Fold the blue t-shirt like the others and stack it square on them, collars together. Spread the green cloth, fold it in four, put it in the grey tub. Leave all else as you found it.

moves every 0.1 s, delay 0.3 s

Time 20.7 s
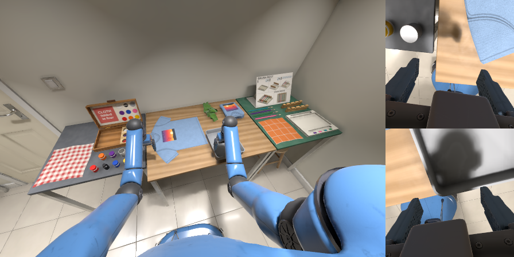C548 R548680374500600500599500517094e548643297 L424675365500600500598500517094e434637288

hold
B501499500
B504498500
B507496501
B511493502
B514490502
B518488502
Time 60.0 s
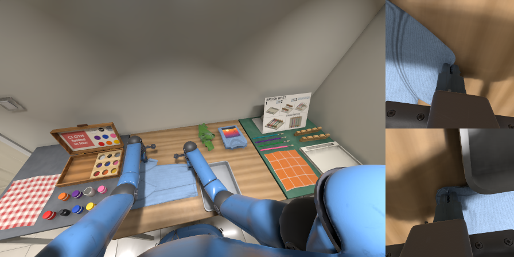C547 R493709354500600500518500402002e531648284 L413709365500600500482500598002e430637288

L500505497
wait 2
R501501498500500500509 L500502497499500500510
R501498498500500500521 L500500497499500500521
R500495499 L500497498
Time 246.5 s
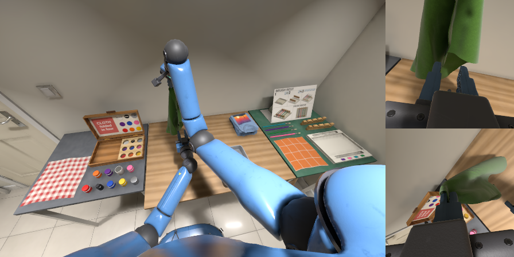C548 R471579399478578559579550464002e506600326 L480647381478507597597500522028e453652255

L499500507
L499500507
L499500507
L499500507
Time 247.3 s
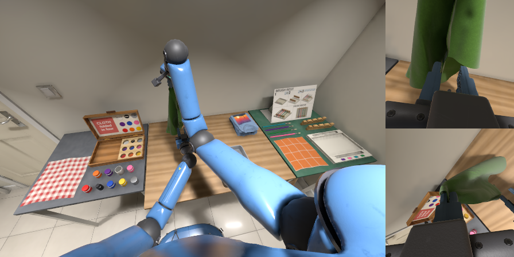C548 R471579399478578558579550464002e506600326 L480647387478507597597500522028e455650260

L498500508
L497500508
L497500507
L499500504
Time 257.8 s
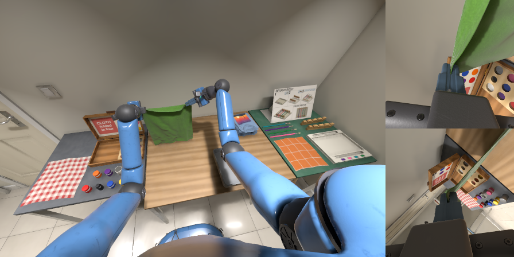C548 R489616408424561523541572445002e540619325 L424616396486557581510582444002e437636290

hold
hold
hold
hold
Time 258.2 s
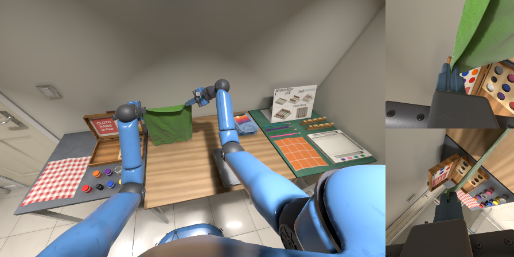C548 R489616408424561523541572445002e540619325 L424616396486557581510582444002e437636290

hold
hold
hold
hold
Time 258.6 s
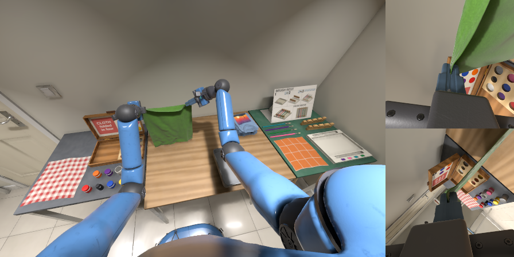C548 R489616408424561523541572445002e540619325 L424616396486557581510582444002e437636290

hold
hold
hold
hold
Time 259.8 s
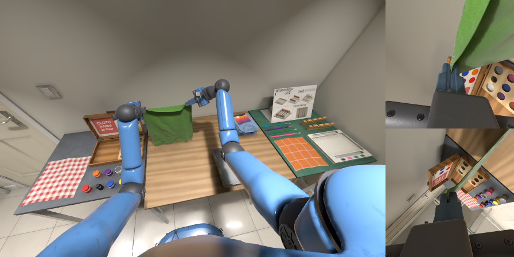C548 R489616408424561523541572445002e540619325 L424616396486557581510582444002e437636290

R500500504500498500500 L500500504
R500500508500497500500 L499500507
R501500511500496500500 L499500510
R501501512501495499500 L499502512501501500500
R501502512501494499500 L500502511
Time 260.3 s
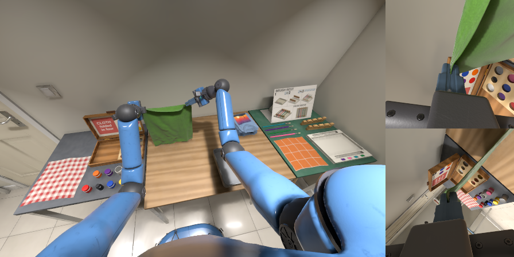C548 R489616409424561522542572445002e540618326 L424616397486557581510582444002e437636290

R501503510501494499500 L500502509501500500500
R501503507501495499500 L500503507
R501504505501494499500 L500504506501500501500
R502504503501494500500 L500505504501500501500
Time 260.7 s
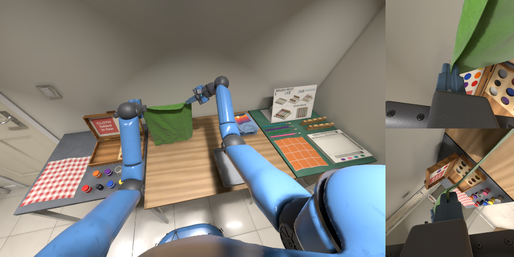C548 R489617414423562516547572449002e541611331 L423617402486556582510583445002e437634292

R502504501500494500500 L501505502501500500500
R502505499500494499500 L501506500501500500500
R502506497501495499500 L501507497
R502508494501495499500 L501507494501500500500
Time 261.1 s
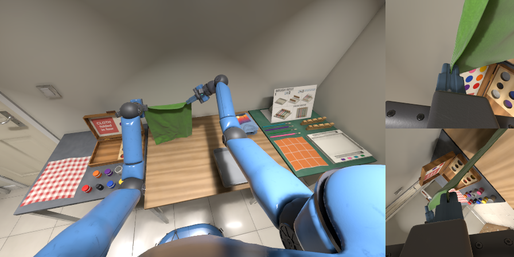C548 R490619417422562510552572454002e541604334 L423619405486555582509583446002e437634293

R502509492501495499500 L502509491
R503510490501495499500 L502511489
R503512489500495499500 L502511489501500501500
R503512488500495499500 L502511488
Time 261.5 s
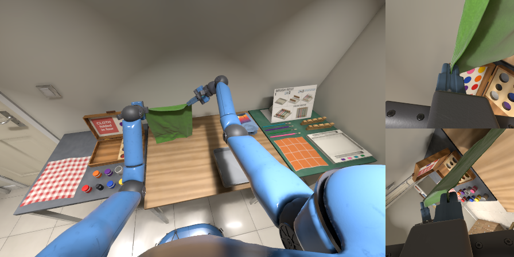C548 R491622416423563504557572459002e542602335 L424622404486554583510584447002e437636290

R503512488501495500500 L503512487
R503513487501496500500 L503513487
R503513486501497500500 L503514486501500500500
R503514484501498500500 L503514484
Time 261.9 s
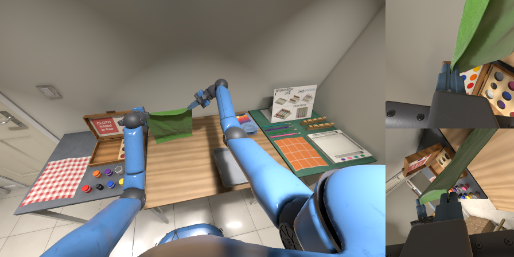C548 R492627411423564498560571464002e542605334 L425627399485553583509585447002e438640284

R504515482501498500500 L503515482
R504516481501498500500 L504515481
R504516480501498500500 L504516480501500500500
R504516479501498500500 L504517479
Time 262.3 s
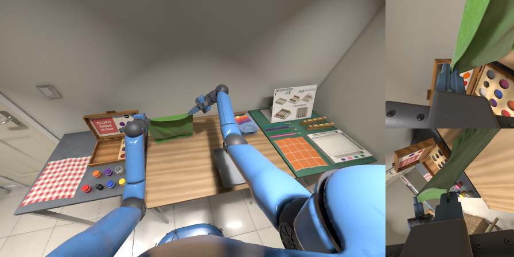C548 R493633405423564496562572468002e543613329 L426633393485553584509585448002e439645276

R504517477501498500500 L504517478
R504518477501498500500 L504517477
R504518477501498501500 L504518476501500501500
R504517476501498501500 L504518477
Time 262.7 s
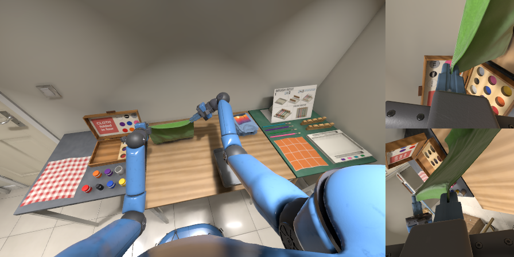C548 R495640396424564495563572471002e544623322 L428641384486552584509585449002e440649265

R504518476501498500500 L504518477
R504518476501498500500 L504518477
R504517477500498500500 L504517477501500500500
R504517478501498500500 L504517478
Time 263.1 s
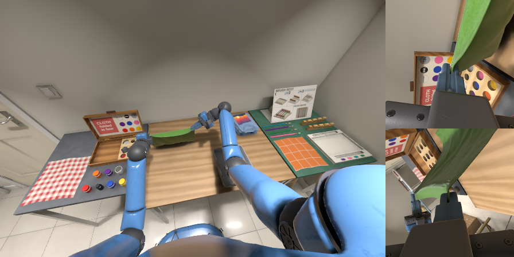C548 R497648386423564494563573474002e545633313 L429649374485551585509586450002e441653252

R504517478501498500500 L504516478
R504516479501497500500 L504516479
R503515480501497500500 L504516480
R503515480501498500500 L503515480
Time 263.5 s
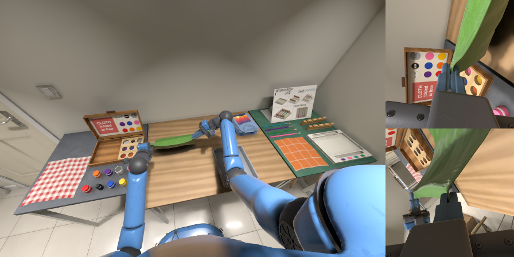C548 R498656376423564493564574477002e546640303 L431656364485550585509586450002e441655239

R504516480501498500500 L503515480
R504516480502497500500 L504516480
R504515480502497500500 L504516480
R504515480501497500500 L504515480
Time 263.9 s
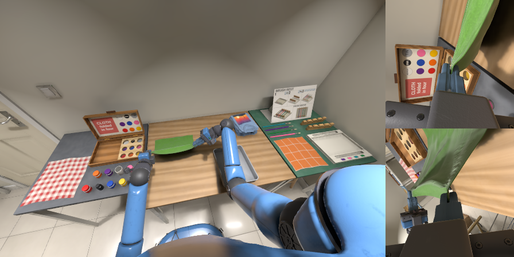C548 R500664366424564491564574480002e546645294 L433664354485550585509586450002e441655227

R503515480501497500500 L504515481
R503515480501497500500 L503515481
R504515480501498500500 L503515480
R504515480501498500500 L504515480
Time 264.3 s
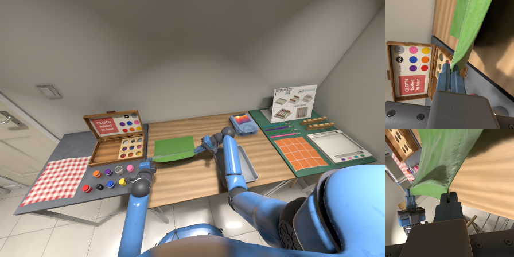C548 R501671358424564489565574484002e547649286 L434671346485550585509586450002e441653217

R503514480502497501500 L504515480
R503514481502497501500 L503515481
R504515481501498500500 L503515481
R504515481501498500500 L504514481
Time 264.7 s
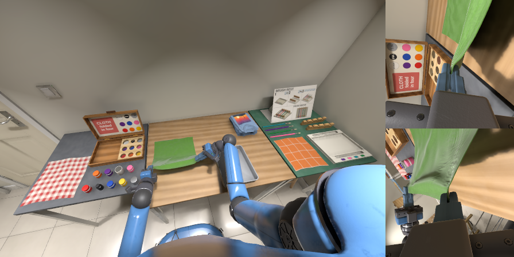C548 R503677349424564488565575488002e547652277 L436677337485550585509586450002e440651207

R503514481502497500500 L504514480
R503514481502497500500 L503514481
R503513482501498500500 L503513483
R503510485501498500500 L503511485
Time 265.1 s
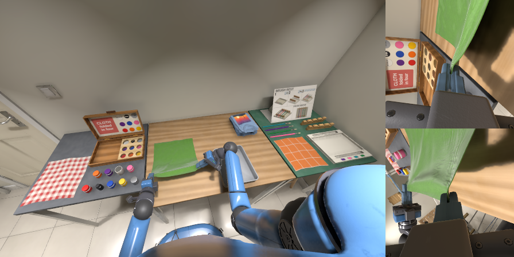C548 R504684340424564487565576492002e548654268 L437684328485550585509586450002e437648199

R502507490 L502507490
R502505494500499500500 L501504494
R501502498
L500501500
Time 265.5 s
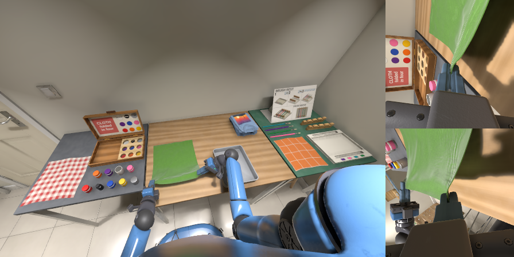C548 R506690333425564485565576496002e548655261 L439690321485550585509586450002e434645193

hold
hold
hold
R500500498 L500500498
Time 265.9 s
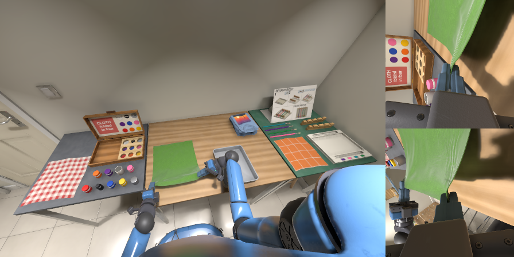C548 R506691331425564485565576496002e548655260 L439691319485550585509586450002e434644192

R501500496 L500500496
R501501493 L501501493
R502502490 L502502490
R502503489 L502503489
R502504488 L502504488
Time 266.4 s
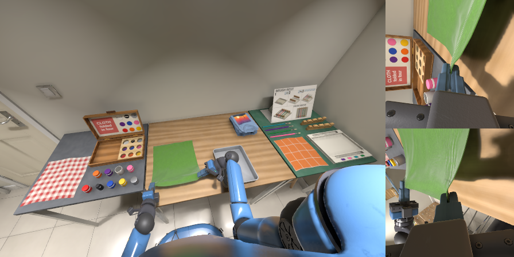C548 R506691330425564485565576496002e548655259 L439691318485551585509586450002e433644192

R502505487 L503505487501501500500
R502505488501500500500 L502505488
R502505488 L502505488
R502505489 L502505489
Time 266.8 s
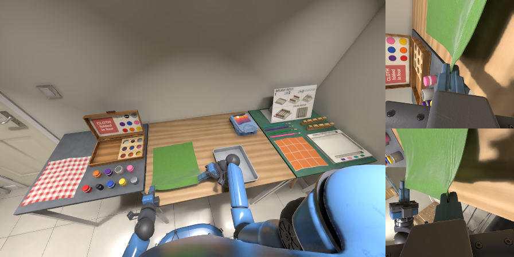C548 R507692325425564485565576496002e548655255 L440693314485551585509586450002e430642189

R502506490 L502506490
R502507490 L502507490
R502508490 L502508490
R502508490 L502508491
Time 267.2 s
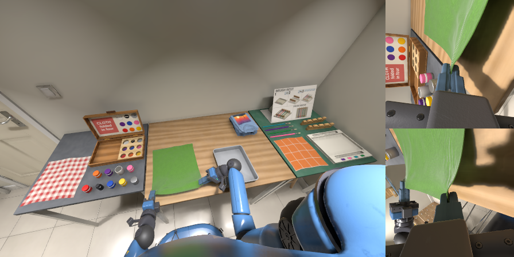C548 R508695320425564485565576497002e547655249 L441695308486550586509587451002e426640186

R502509491 L502509491
R502510492 L501509491
R501509493 L501508493
R501507494 L501507495
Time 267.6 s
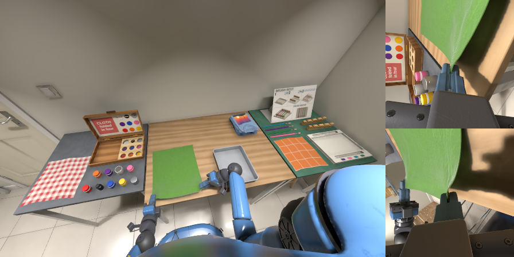C548 R509698316425564485565576497002e547655245 L442698304486550586509587451002e420638186

R501505496 L501506496
R501504497 L501504497
hold
R500500500
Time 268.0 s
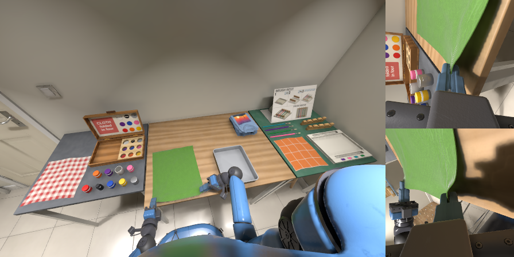C548 R509702313425564485565576497002e547654242 L442702301486550586509587451002e415638188

hold
hold
R499497502 L499497503
R499492506499501500500 L499493506
R498486511498503500500 L498486511
